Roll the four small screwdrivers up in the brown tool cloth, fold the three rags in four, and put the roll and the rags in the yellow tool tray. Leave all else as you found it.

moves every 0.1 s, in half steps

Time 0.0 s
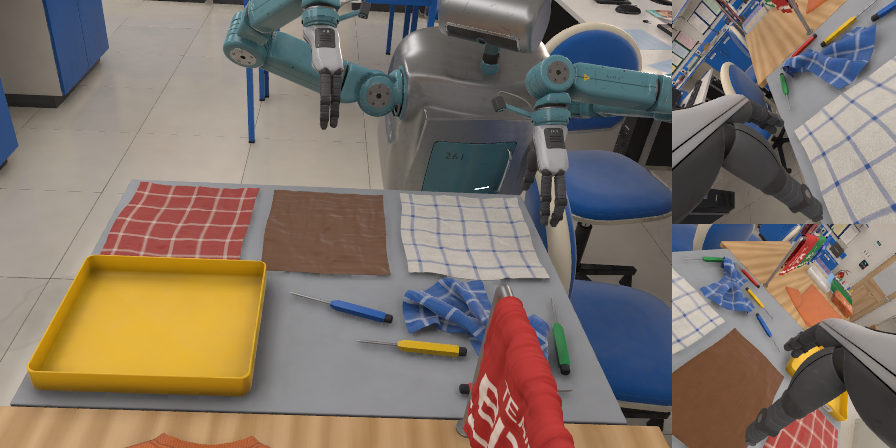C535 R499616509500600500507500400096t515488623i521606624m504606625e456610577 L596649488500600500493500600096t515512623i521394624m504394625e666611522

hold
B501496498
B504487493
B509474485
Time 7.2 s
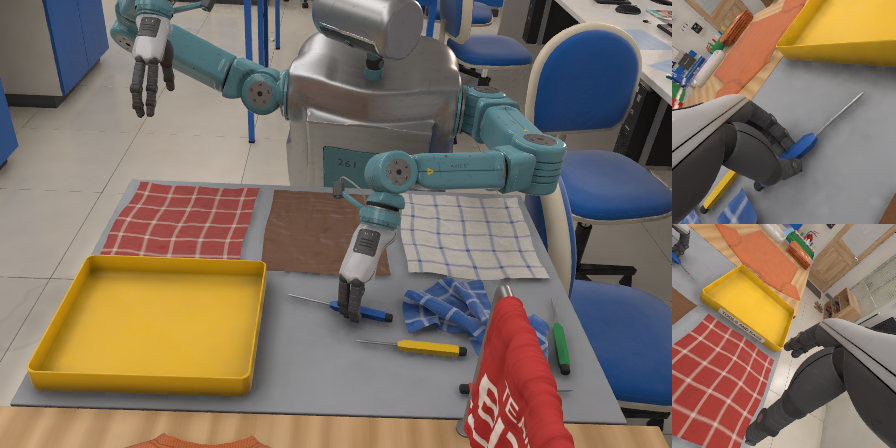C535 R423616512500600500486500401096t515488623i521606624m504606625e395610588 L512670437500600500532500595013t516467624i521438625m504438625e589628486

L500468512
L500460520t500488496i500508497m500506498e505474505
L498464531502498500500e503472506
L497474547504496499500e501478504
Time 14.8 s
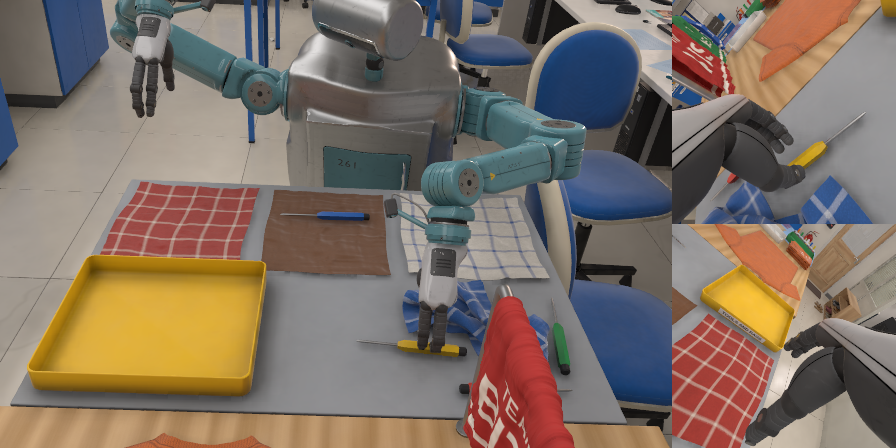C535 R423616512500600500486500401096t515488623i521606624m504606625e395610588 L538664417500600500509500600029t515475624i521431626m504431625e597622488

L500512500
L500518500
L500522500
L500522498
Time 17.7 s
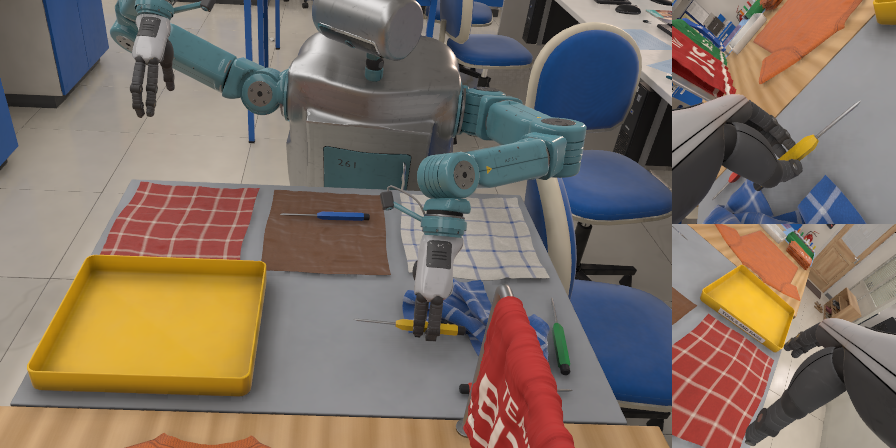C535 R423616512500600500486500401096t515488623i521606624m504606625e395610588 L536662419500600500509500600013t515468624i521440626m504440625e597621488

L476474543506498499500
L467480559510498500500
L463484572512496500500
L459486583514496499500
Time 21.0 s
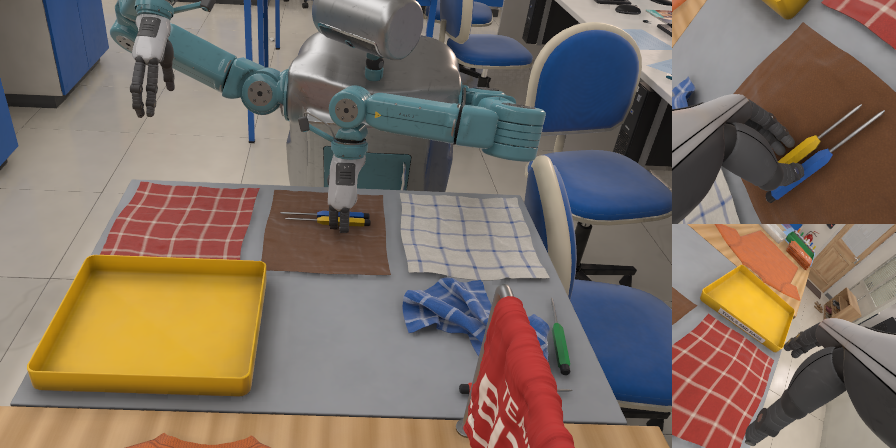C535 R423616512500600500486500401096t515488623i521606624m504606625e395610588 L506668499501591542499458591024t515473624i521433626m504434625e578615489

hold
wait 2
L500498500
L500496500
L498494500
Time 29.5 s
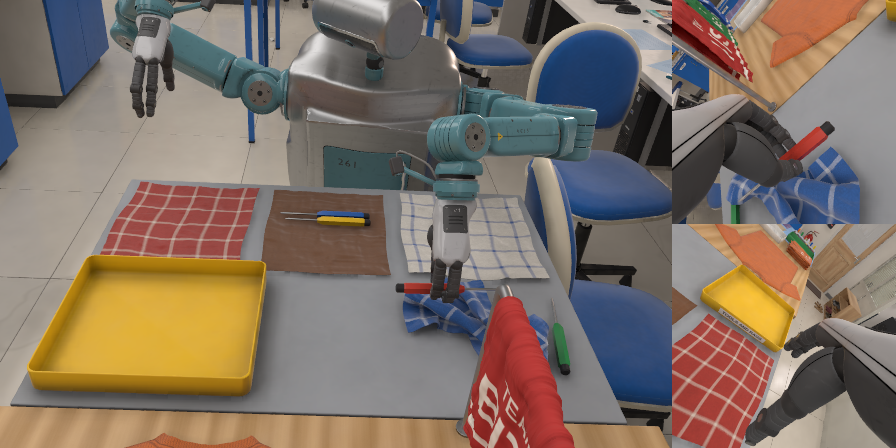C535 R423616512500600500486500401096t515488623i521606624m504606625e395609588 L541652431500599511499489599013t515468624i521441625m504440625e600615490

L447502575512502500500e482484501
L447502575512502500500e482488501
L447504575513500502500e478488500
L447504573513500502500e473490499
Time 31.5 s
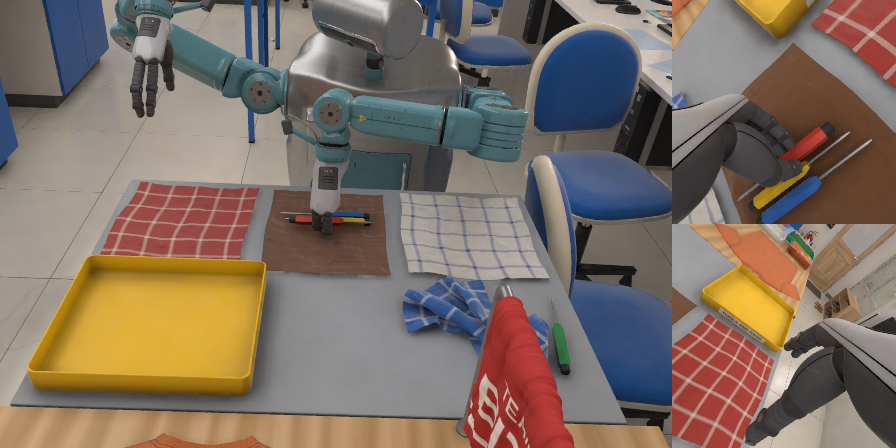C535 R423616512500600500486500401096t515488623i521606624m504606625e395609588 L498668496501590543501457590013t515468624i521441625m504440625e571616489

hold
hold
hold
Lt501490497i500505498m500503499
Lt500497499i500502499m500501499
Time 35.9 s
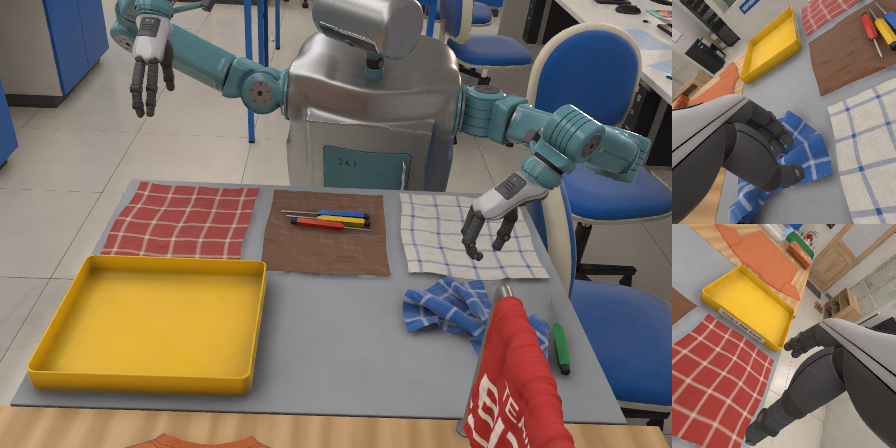C535 R423616512500600500486500401096t515488623i521606624m504606625e395609588 L568650453502600503593497536027t515474624i521432625m504432625e633631504

L576504463486536501500
L572506462487534498500
L567506459487534498500
L561508458489532498500
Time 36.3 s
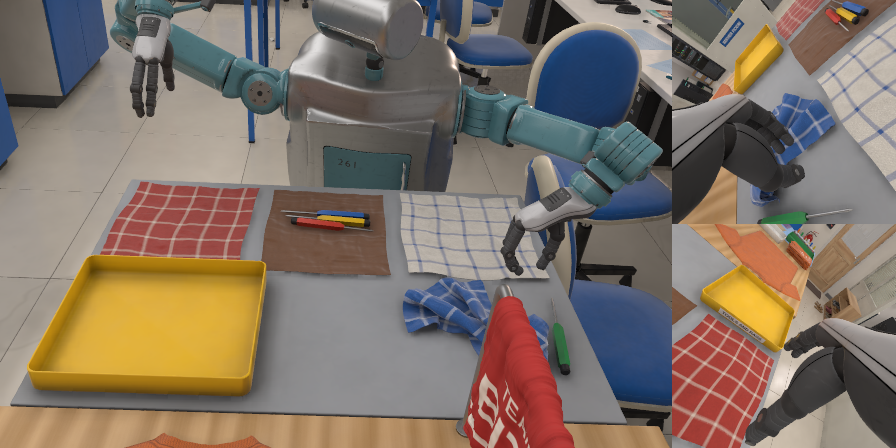C535 R423616512500600500486500401096t515488623i521606624m504606625e395610588 L583651444501600493599500512027t515474624i521432625m504432625e634633505

L553508459489530498500
L541508458491528498500
L532510455492524500500
L518516456494520499500
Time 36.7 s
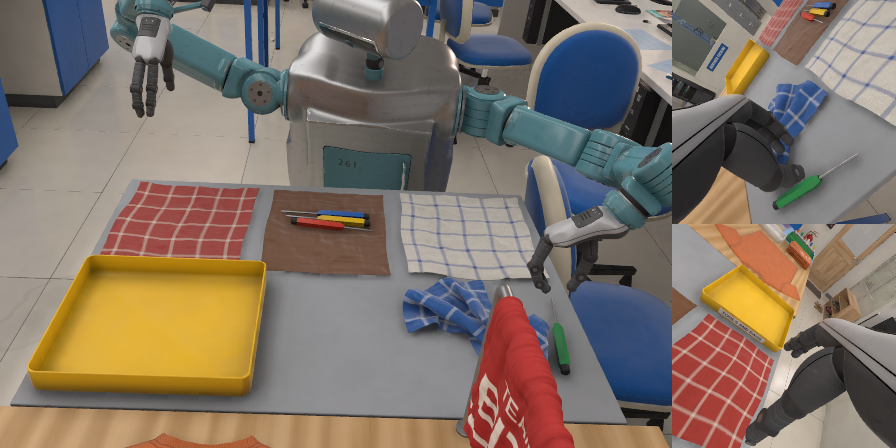C535 R423616512500600500486500401096t515488623i521606624m504606625e395610588 L591654435499599487600500492027t515474624i521432625m504432625e628632500

L509524460495514497500
L503536465495510497500
L503544471497508496500
L500538480498504498500
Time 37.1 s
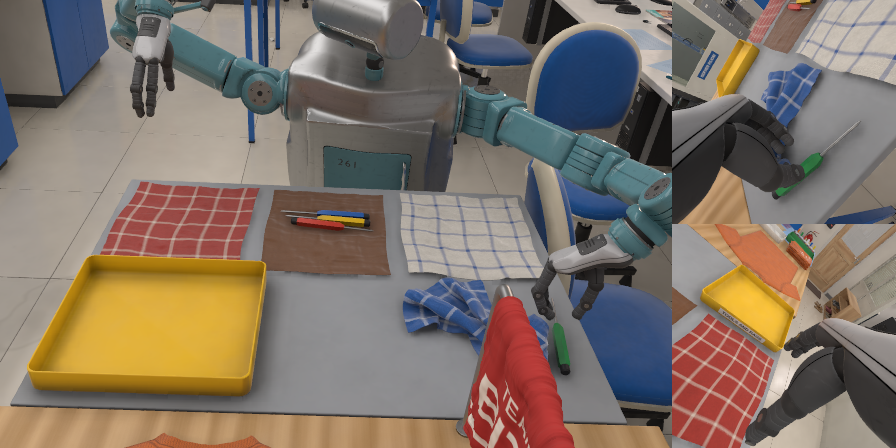C535 R423616512500600500486500401096t515488623i521606624m504606625e395609588 L592661427500599485599498485027t515474624i521432625m504432625e620632494

L497526486498502498500
L500514492
hold
L500500500500500500500
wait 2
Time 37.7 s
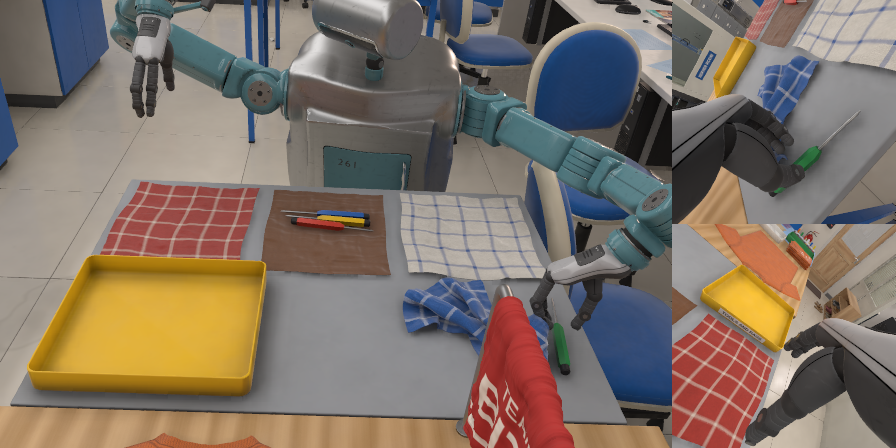C535 R423616512500600500486500401096t515488623i521606624m504606625e395609588 L592664426500599484599498484027t515474624i521432625m504432625e618633493

hold
L500506498
L500512498
L499518496
L499520496
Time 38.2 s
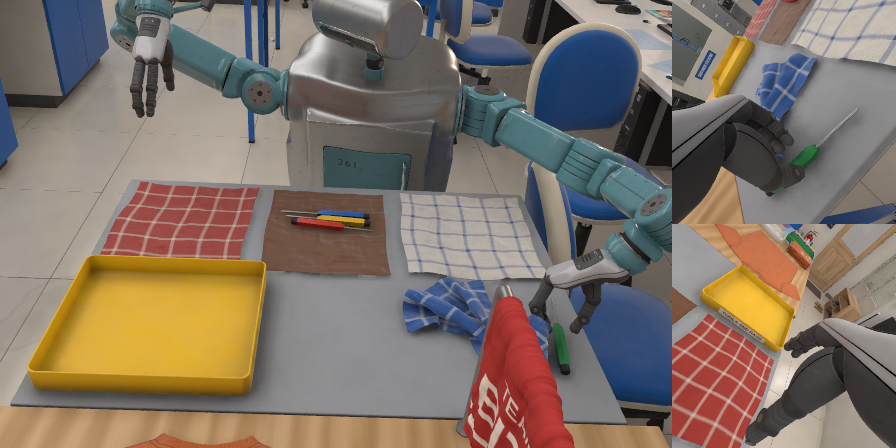C535 R423616512500600500486500401096t515488623i521606624m504606625e395610588 L592666426500599484599498484027t515474624i521432625m504432625e618634493

L497520496
L498518498
L500514498
L502510498
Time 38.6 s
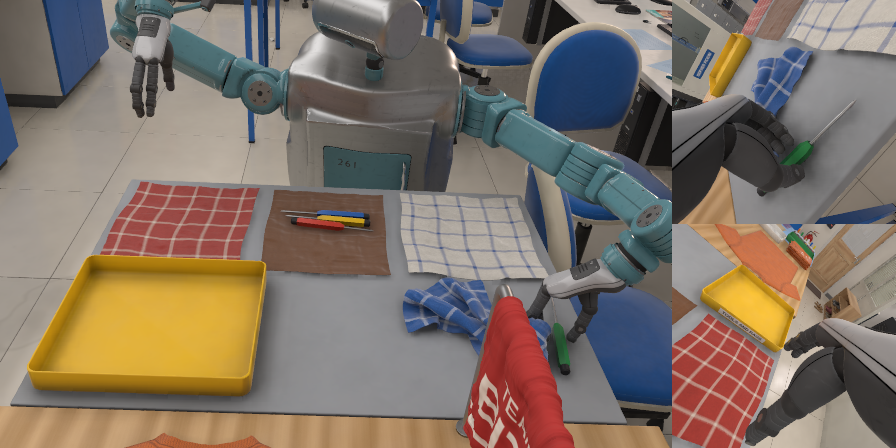C535 R423616512500600500486500401096t515488623i521606624m504606625e395610588 L592670425500599484599498484027t515474624i521432625m504432625e618636493

hold
hold
hold
Lt501495500i500504500m500505500
hold
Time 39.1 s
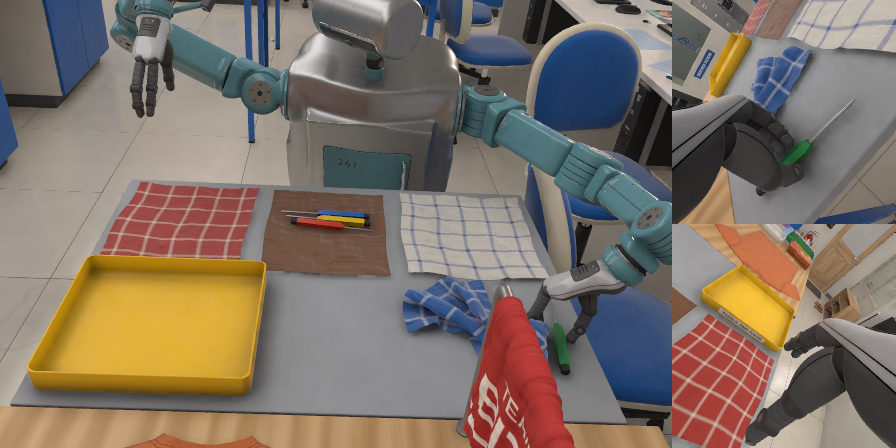C535 R423616513500600500486500401096t515488623i521606624m504606625e395610588 L591670425500599484599498484023t515472624i521434625m504435625e617636493

Lt500495500m500505500
L500502500t500496500i500504500m500505500
Lt500496500i500504500m500505500
Lt500499500i500504500m500502500
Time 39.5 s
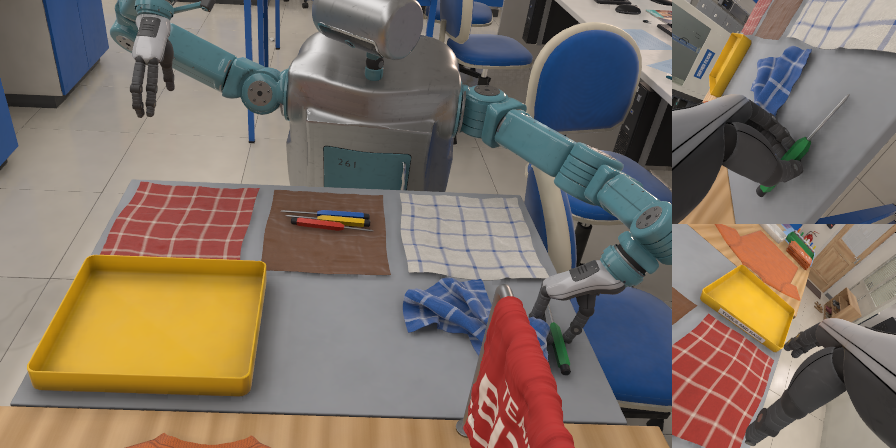C535 R423616513500600500486500401096t515488623i521606624m504606625e395610588 L591670425500599484599498484015t515469625i521438625m504440626e617636493

Li500501500
Lt500494498i500503499m500503499
Lt501491498i500505499m500504499
Lt501492498i500504499m500503499
hold
Lm500503499
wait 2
L502486500
L504466501
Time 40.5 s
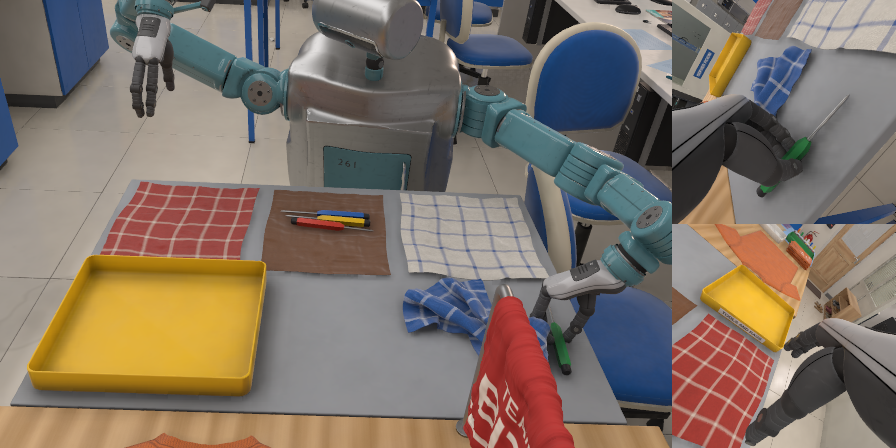C535 R423616512500600500486500401096t515488623i521606624m504606625e395610588 L592669425500599485599498484013t515467624i521439625m504440626e617636493

L501448506e498466500
L500440512
L498440519500498500500t500497499i500502499m500502499
L488446525500494500500t499504502i500499501m500501501
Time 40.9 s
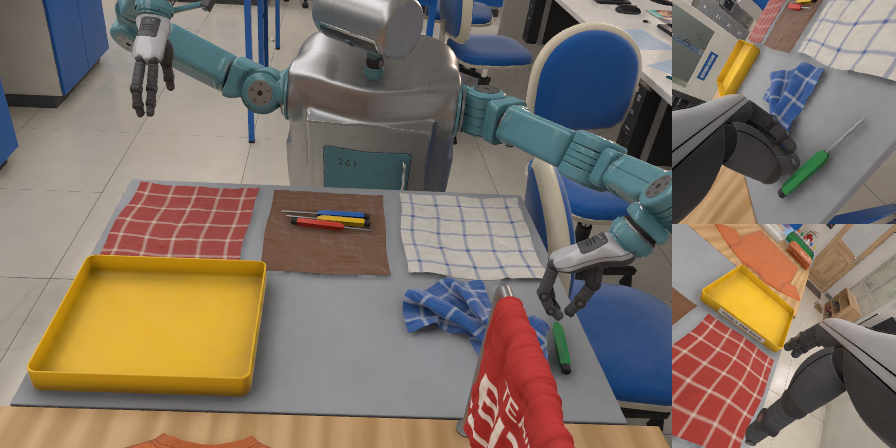C535 R423616513500600500486500401096t515488623i521606624m504606625e395609588 L592658427500599484599498485003t516461622i521442624m504443625e618630494

L471452538500484500500t499502502i500501501m500504501
L455460551500476500500t499500502
L447476555500474502500t500496500i500504500m500505499
L447490551500472502500t500495500i500505500m500503500
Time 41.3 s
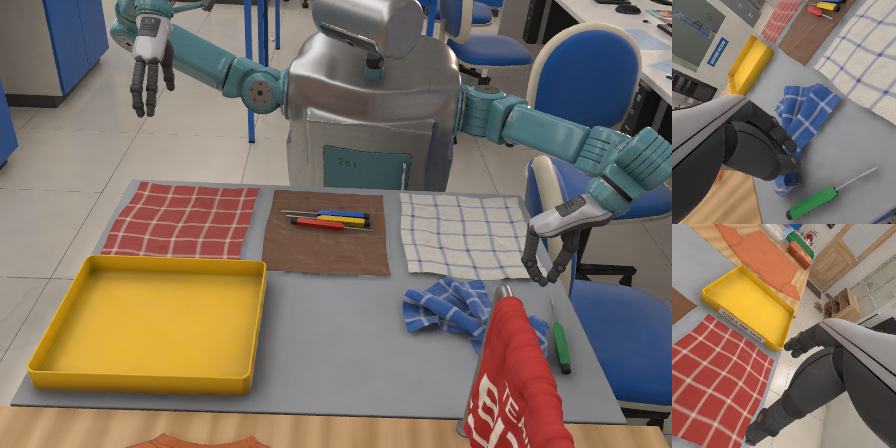C535 R423616513500600500486500401096t515488623i521606624m504606625e395609588 L583649437503599484600497500001t515462625i521443625m504447625e628631500

L465498531500482502500t500495500m500502500e526500519
Li500505500
L498500500t500495498i499503499m500502499
Lt501490496i499507497m500504498
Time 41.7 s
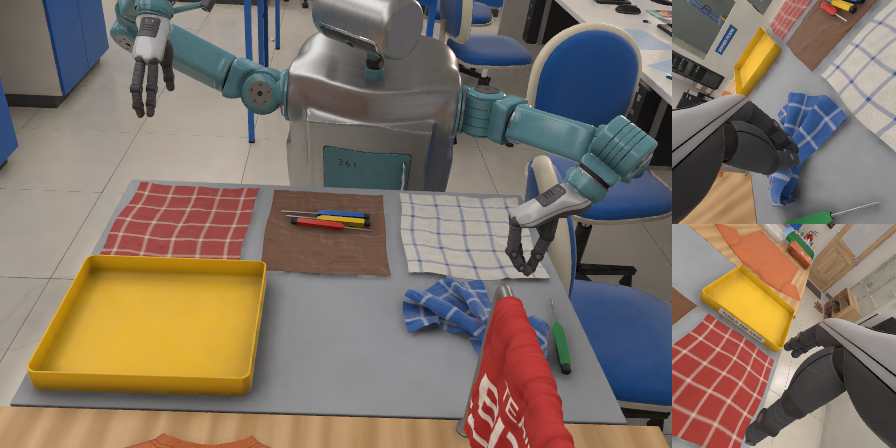C535 R423616512500600500486500401096t515488623i521606624m504606625e395610588 L579649441503599484600498508000t515458625i521447626m504449625e632631503

L500500500500500500500t501492497i499505498m500503499
L504500497t501496499i500503499m500501500
L511500492500504500500t500502500i500498500m500495500
L519502484500508500500t500512501i500489501m500490501
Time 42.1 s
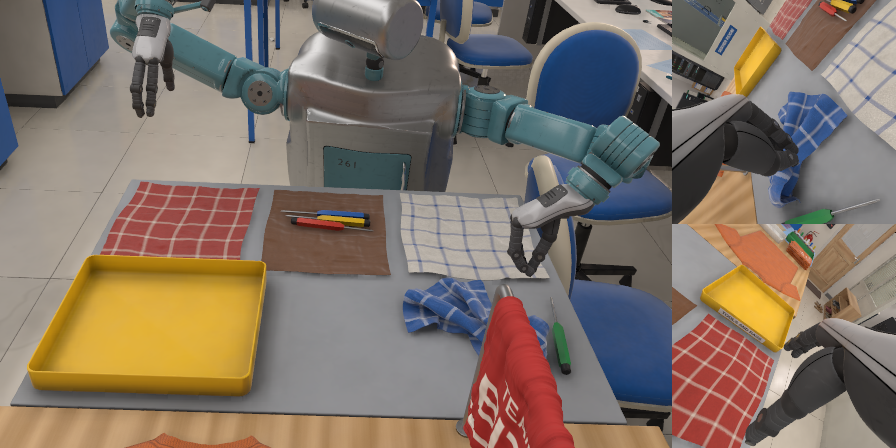C535 R423616512500600500486500401096t515488623i521606624m504606625e395610588 L580649440503599484600498507000t515458624i521447625m504449625e631631503

L528506476502512502500t500517500i500487500m500487500
L533508471502514502500i500488500m500486500
L535512469502514500500
L533516469502514500500
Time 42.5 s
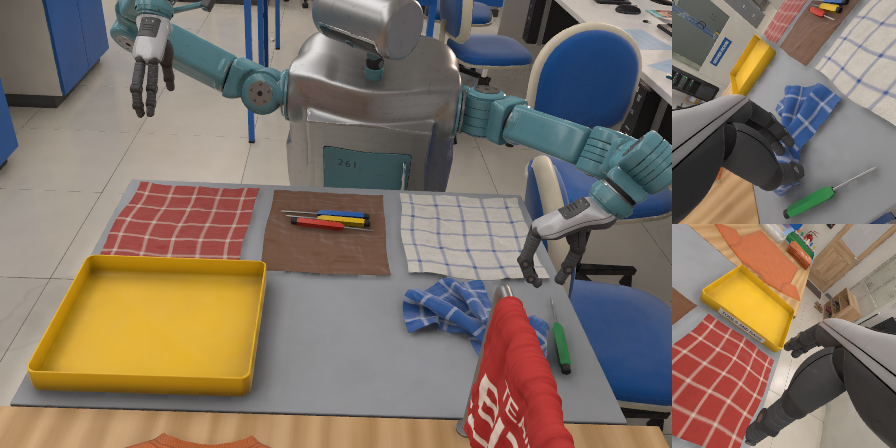C535 R423616512500600500486500401096t515488623i521606624m504606625e395610588 L586650435501599486600499497025t515473624i521433626m504434625e627630499

L527520470502514500500
L521524473502512500500i500499500
L514528477504508499500
L508532480504506499500
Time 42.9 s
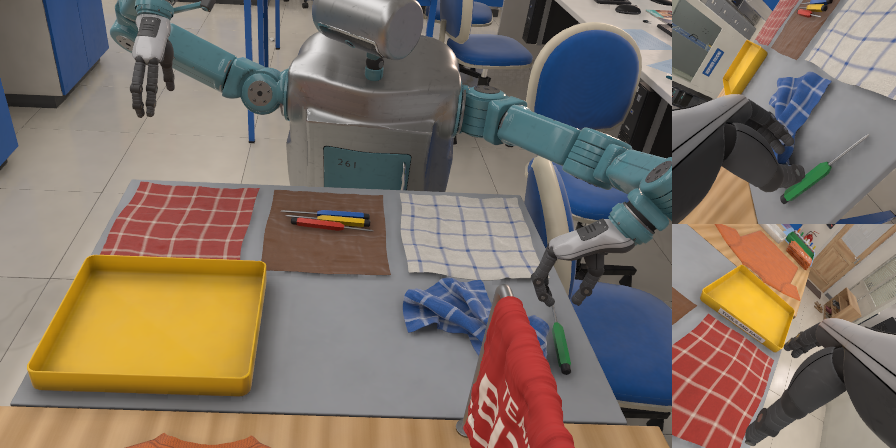C535 R423616512500600500486500401096t515488623i521606624m504606625e395610588 L591655429499599488599500488028t515475624i521432626m504432625e619629494

L505540483504506497500
L503546483506504497500
L501544485
L500538488
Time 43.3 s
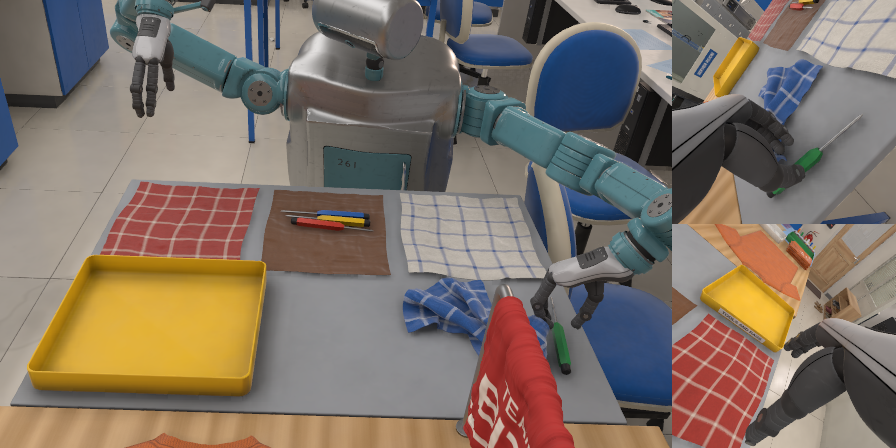C535 R423616512500600500486500401096t515488623i521606624m504606625e395609588 L592665426500600491599499485028t515475624i521432626m504432625e611630490

L500532492500502500500
L499526494
L497520494
L499512496
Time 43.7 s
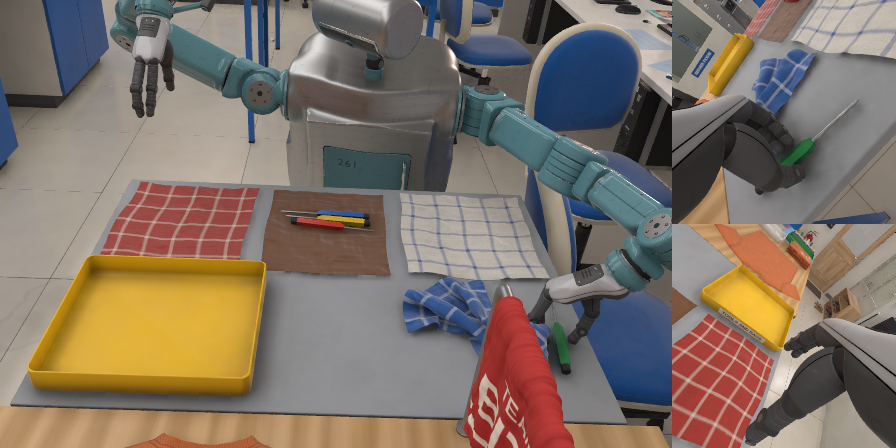C535 R423616512500600500486500401096t515488623i521606624m504606625e395609588 L592670424499600492599499484028t515475624i521432626m504432625e607632489

hold
L502506498
hold
hold
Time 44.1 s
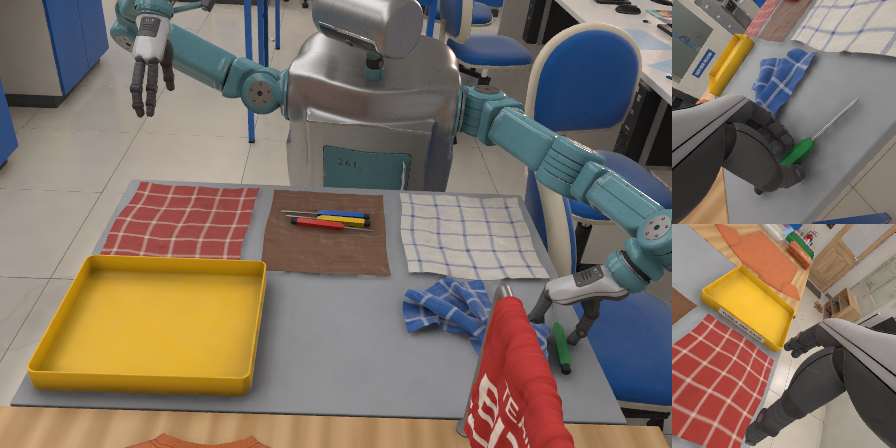C535 R423616513500600500486500401096t515488623i521606624m504606625e395609588 L592670424499600491599500484027t515475624i521432625m504432625e606632489

Lt500497500i500503500m500503500
Lt500495500i500505500m500505500
Li500505500
Lt500496500i500506500m500505500
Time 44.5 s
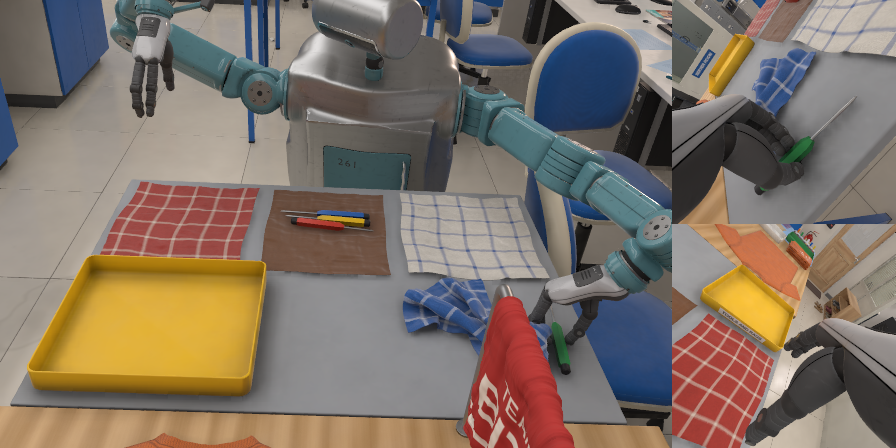C535 R422616513500600500486500401096t515488623i521606624m504606625e395610588 L591670424499600492599500484020t515471624i521434626m504436625e606632489

Lt500497500i500506499m500505500
Lt500497500i500507499m500505500
Lt500501500i500506500m501500500
L502506500t500497499i500503499m501501499
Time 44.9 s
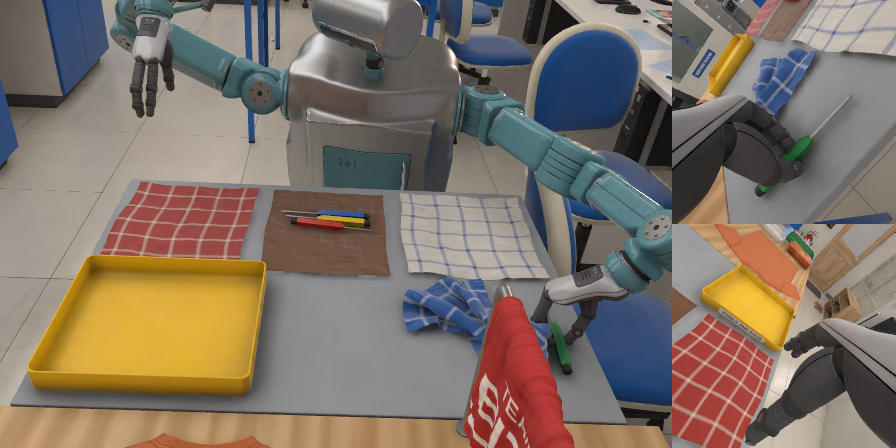C535 R422616513500600500486500401096t515488623i521606624m504606625e395610588 L591670424499600491599500484015t515470625i521439626m504440626e606632489

Lt501491498i500506498m500504499
Lt501485496i499509497m500505498
Lm500505498
hold
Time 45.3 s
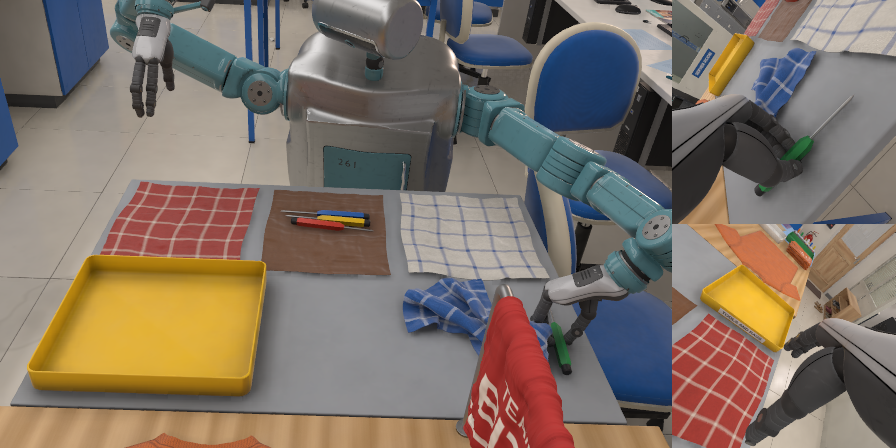C535 R423616513500600500486500401096t515488623i521606624m504606625e395610588 L591670424499600491599499484013t515468624i521440625m504441625e607632489

hold
L502502500
L502500500
L502498500
L502494502
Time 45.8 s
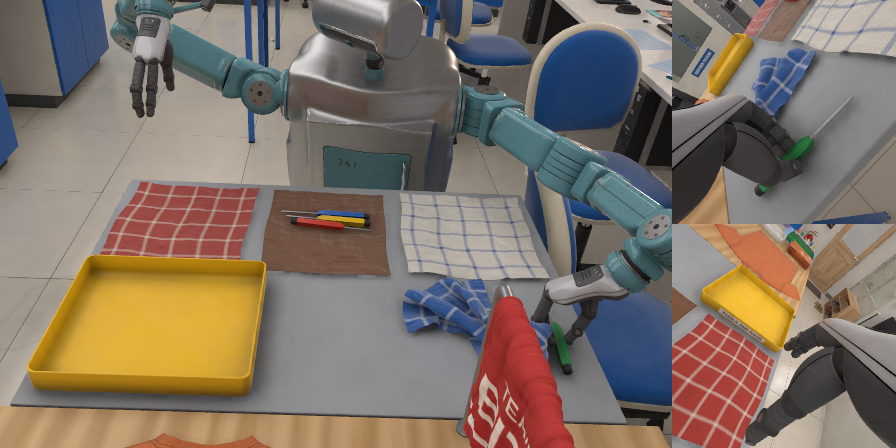C535 R423616512500600500486500401096t515488623i521606624m504606625e395610588 L592670424500600491599499484013t515468624i521440626m504441625e607632489

L500492502
L500490502
L500488502
L500486502
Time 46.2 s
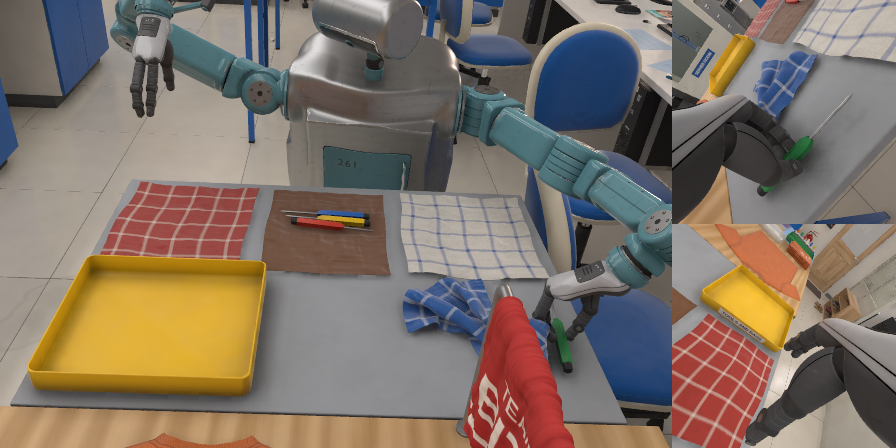C535 R423616512500600500486500401096t515488623i521606624m504606625e395609588 L592668425500600491599499484012t515468624i521440626m504441625e608631489

L500486502
L500488502
L500492500
L500496500
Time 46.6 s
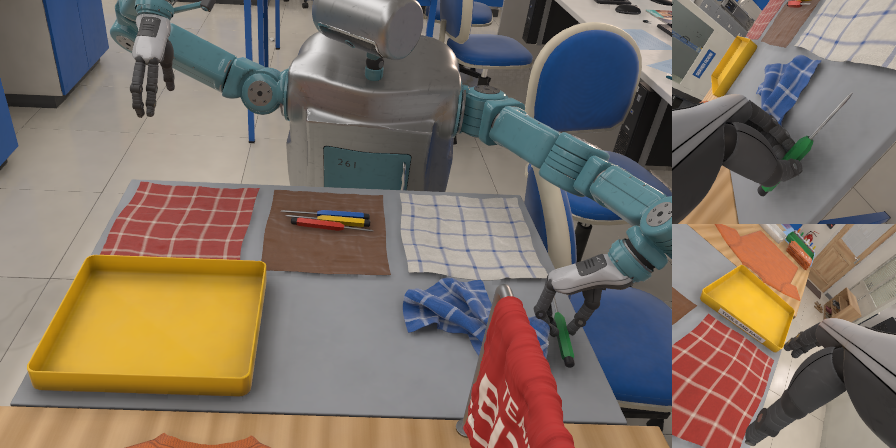C535 R423616512500600500486500401096t515488623i521606624m504606625e395609588 L592666425500600491599499484012t515468624i521440626m504441625e607630489

hold
hold
L499498515498498500500
L500494531496498501500e590528536
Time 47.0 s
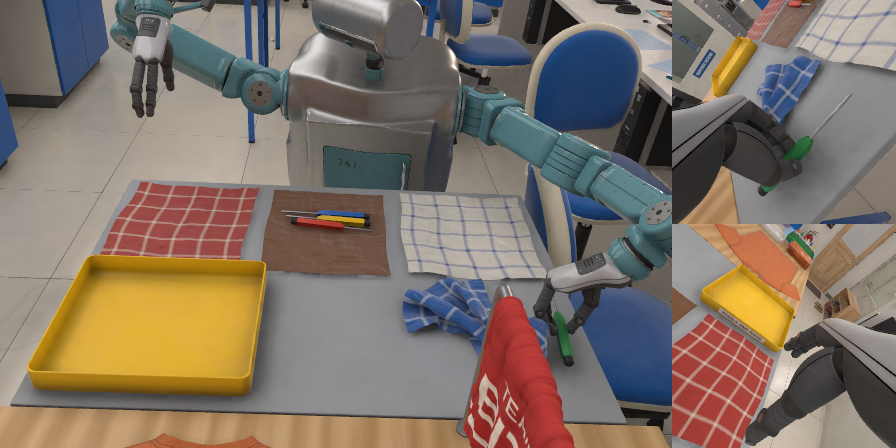C535 R422616512500600500486500401096t515488623i521606624m504606625e395610588 L591665426500600491599499485012t515468624i521440626m504441625e611631491

L501492549494498501500
L495490560494498501500
L495488568494496501500
L497488570496494501500
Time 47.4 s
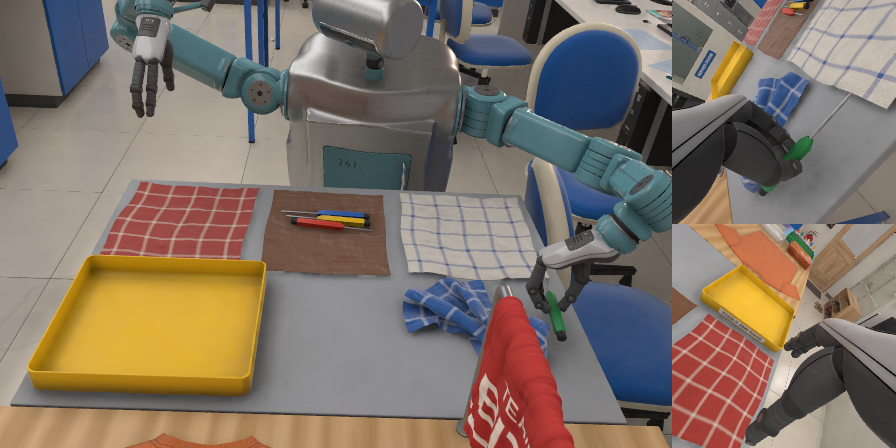C535 R423616512500600500486500401096t515488623i521606624m504606625e395610588 L591664436500599487599498486012t515468624i521440626m504441625e631637502

L497488570496494501500
L494490566498492500500
L491492561500490502500
L486492554500488502500e535494542
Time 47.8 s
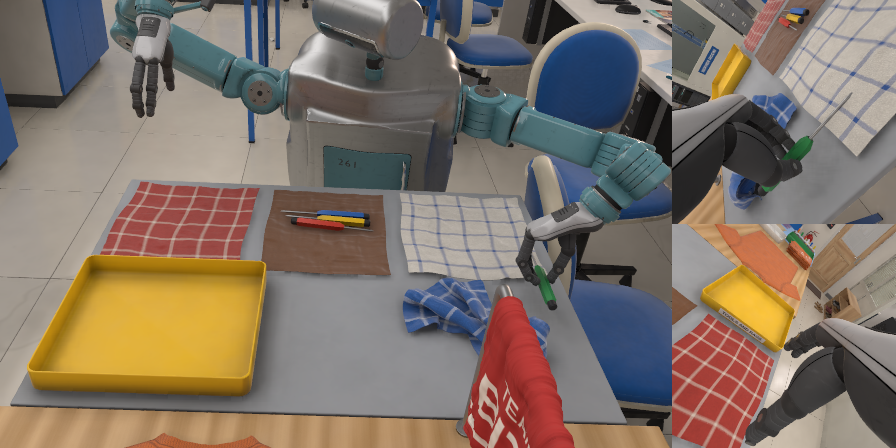C535 R423616512500600500486500401096t515488623i521606624m504606625e395610588 L590661451501599484600498493012t515468624i521440626m504442625e642638513

L475494550500482502500
L464494548500476502500
L456494545500472502500
L449494542500470500500
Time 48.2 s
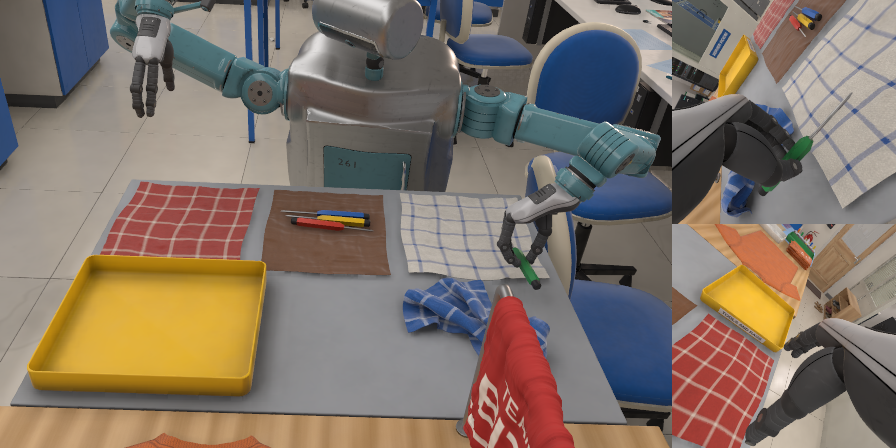C535 R423616512500600500486500401096t515488623i521606624m504606625e395609588 L583660462503599484599498510012t515468624i521440626m504442625e647637520

L444494539502468500500
L440496538502466502500
L438496536500464502500
L438496536500464502500
